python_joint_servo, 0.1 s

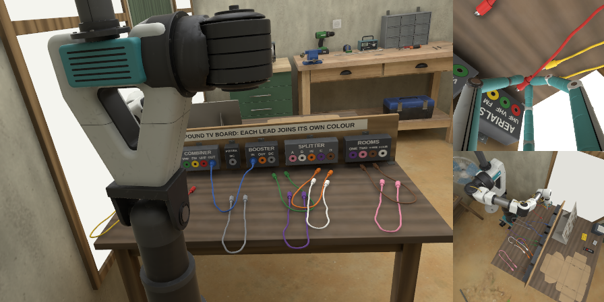R joints 85 -14 -117 84 72 -59 -8, 486 289 76, 20 12 -97, -43 90 3, 9, tips 0 -16 198, 7 5 198, -6 5 198. Torso joints 482. Base. Camera -497 -338 616, 87 29 -40, 27 -96 -11
arm.servo_j([1.485, -0.238, -2.050, 1.474, 1.263, -1.033, -0.148])
arm.gripper.move(0.009)
arm.move_thumb(0.000, -0.016, 0.198)
arm.move_index(0.007, 0.005, 0.198)
arm.move_middle(-0.006, 0.005, 0.198)
torso.move(0.482)
base.move(0.000, 0.000, 0.000)

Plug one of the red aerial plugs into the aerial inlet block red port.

arm.servo_j([1.373, -0.382, -1.993, 1.193, 1.248, -1.122, -0.194])
arm.gripper.move(0.000)
arm.move_thumb(0.000, 0.005, 0.191)
arm.move_index(-0.004, -0.009, 0.191)
arm.move_middle(0.002, -0.011, 0.192)
